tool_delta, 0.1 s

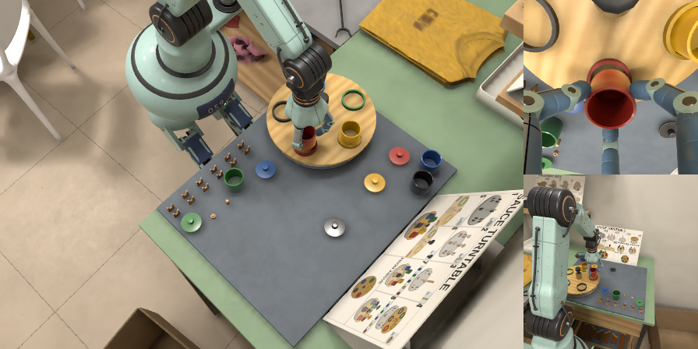R 36 1038 625, 0 100 0, 58 0 -81, 44, tips 0 -31 146, 26 15 146, -26 15 146. Base. Camera 1171, -6 89 45, 100 7 0

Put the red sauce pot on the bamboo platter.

R500498501501499500485t500508497i489494496m511492495
